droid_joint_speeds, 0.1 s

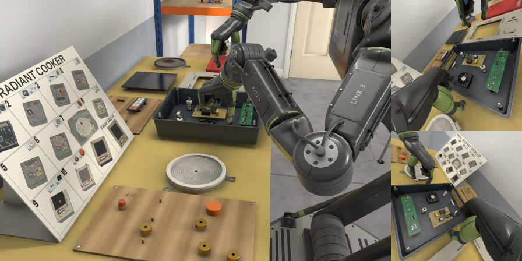R joints 81 62 -83 130 70 -56 36, 402 -131 162, -4 11 -99, 79 61 4, 23, tips 15 21 125, 15 73 125, 6 43 74, -10 40 66, -22 39 59. L joints 31 45 -40 130 51 -73 22, 389 103 91, -3 -11 -99, -76 65 -5, 27, tips 15 -17 124, 15 -75 125, 7 -44 74, -10 -40 66, -21 -39 59. Torso joints 352. Base. Camera 293 965 506, 16 -87 -47, -98 -18 0

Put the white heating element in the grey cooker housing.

[0.03, -0.86, -0.26, -0.06, -0.87, -0.42, 1.36, 0.77, 0.000, 0.000, 0.000, 0.000, 0.000, 0.000, 0.000, 0.000, 0.000, 0.000, 0.000, 0.000, 0.000, 0.000, 0.000, -0.52, 0.50, 0.39, 0.09, -0.11, 0.39, 0.37, 0.72, 0.000, 0.000, 0.000, -0.005, -0.015, -0.005, 0.000, 0.000, 0.000, 0.000, 0.000, 0.000, 0.000, 0.000, 0.000, 0.000, 0.000, 0.000, 0.00]
